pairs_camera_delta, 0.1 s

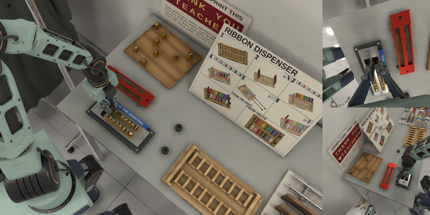R -181 -6 1161, 6 45 89, 62 -72 32, 14. Camera 1129, 3 -39 -92

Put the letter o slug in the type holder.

position x=+0 y=+1 z=+1 grip=-6
